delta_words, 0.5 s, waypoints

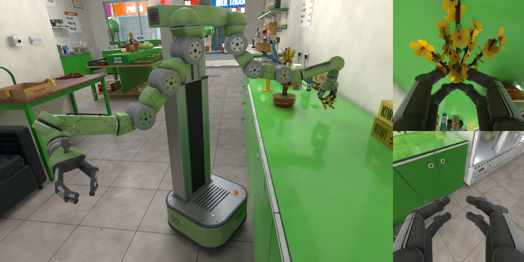R -336 395 519, 54 60 -59, -72 -4 -70, 30, tips 18 -23 147, 18 22 147, -18 23 146, -18 -23 146. L 796 436 1413, 7 94 33, -99 3 11, 4, tips 18 8 144, 18 -12 145, -18 -6 145, -18 3 145. Base. Camera 523, -2 39 92, 100 5 0

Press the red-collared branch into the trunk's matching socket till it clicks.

R right 0 tipaway 0 open 1t500501499i500500500m500500500r500500500 L left 36 up 57 near 23 tipnear 13 ccw 19 tipright 13 close 4t500462469i500552449m500551446r500450444 B500500500
